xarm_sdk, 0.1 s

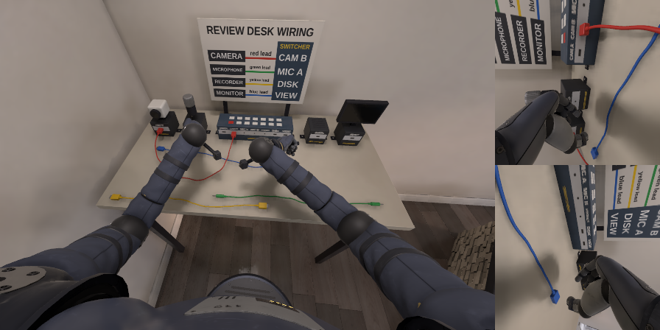R 575 -112 916, 4 -70 -71, 100 6 0, 19, tips 15 23 124, 15 71 125, 7 43 74, -10 40 66, -21 39 59. L 625 312 918, 14 69 -71, -98 20 0, 20, tips 15 -23 124, 15 -71 126, 7 -43 74, -10 -40 66, -21 -39 60. Camera 125 8 1427, 61 7 -79, 11 -99 0
right.set_servo_cartesian([575.3, -112.2, 916.0, -180.0, 44.6, 93.6])
right.set_gripper_position(166)
right.move_thumb(15.2, 23.2, 124.2)
right.move_index(15.1, 70.9, 125.5)
right.move_middle(6.6, 43.1, 74.2)
right.move_ring(-9.9, 40.4, 66.1)
right.move_little(-21.0, 39.0, 59.4)
left.set_servo_cartesian([625.4, 311.6, 917.6, 179.7, 44.7, -102.0])
left.set_gripper_position(174)
left.move_thumb(14.6, -22.6, 124.1)
left.move_index(14.9, -71.2, 125.8)
left.move_middle(6.5, -43.2, 73.8)
left.move_ring(-9.6, -40.3, 65.9)
left.move_little(-21.4, -38.9, 59.7)

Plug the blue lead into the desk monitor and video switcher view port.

right.set_servo_cartesian([569.7, -127.4, 908.6, -180.1, 44.8, 87.1])
right.set_gripper_position(167)
right.move_thumb(15.0, 23.2, 124.2)
right.move_index(15.3, 70.4, 125.6)
right.move_middle(6.6, 43.2, 74.0)
right.move_ring(-9.9, 40.4, 65.8)
right.move_little(-21.6, 39.1, 59.5)
left.set_servo_cartesian([622.0, 302.9, 912.8, 180.0, 44.8, -96.8])
left.move_thumb(14.7, -22.4, 124.1)
left.move_index(14.9, -71.5, 125.8)
left.move_middle(6.2, -43.4, 73.5)
left.move_little(-21.0, -39.3, 59.3)
